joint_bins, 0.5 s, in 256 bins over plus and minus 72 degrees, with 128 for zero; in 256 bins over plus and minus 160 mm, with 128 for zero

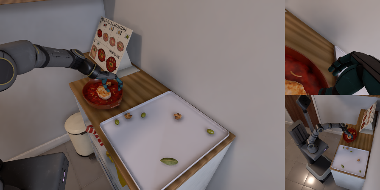R joints -65 33 2 85 -54 55 97, 379 434 79, 14 1 -99, 99 -1 14, 39, tips 12 13 105, 18 65 106, 4 65 105. Torso joints 505. Base. Camera 395 -193 524, 15 77 -62, 98 -20 -1

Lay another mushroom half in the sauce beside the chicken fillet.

131 137 120 114 149 164 157 125 128 128 128 128 128 128 128 128 128 128 128 128 128
